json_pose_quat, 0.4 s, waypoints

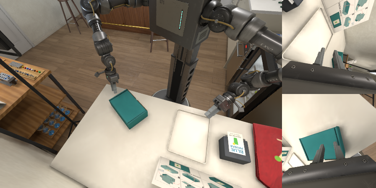R 573 -63 165, 25 27 -93, -12 -94 -31, 30. L 275 462 143, 85 -14 -51, 43 -37 82, 28. Base. Camera 754 509 852, -34 -49 -80, -75 65 -8
{"right": {"position": [0.573, -0.063, 0.165], "rotation": [0.147, -0.979, 0.079, -0.115], "gripper": 0.030}, "left": {"position": [0.275, 0.462, 0.143], "rotation": [0.324, 0.741, 0.456, 0.373], "gripper": 0.028}, "base": [0.000, 0.000, 0.000]}

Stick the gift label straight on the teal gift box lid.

{"right": {"position": [0.583, -0.055, 0.173], "rotation": [0.059, -0.989, 0.052, -0.127]}, "left": {"position": [0.235, 0.495, 0.137], "rotation": [0.359, 0.677, 0.506, 0.396]}}
